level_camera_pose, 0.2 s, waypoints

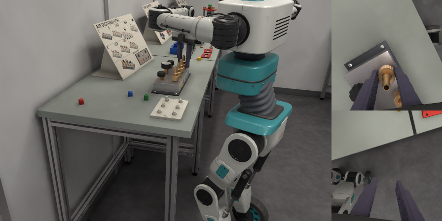R 377 361 1688, 0 100 0, 63 0 78, 40. L 102 460 1515, 0 100 0, 82 0 -58, 36. Base. Camera 1390, 1 43 90, 100 -2 0
R594590672500600500563500578040 L526615629500600500582500442036 B500500500

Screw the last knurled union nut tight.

R594591672499600500563500578040 L526615629499600500512500401022
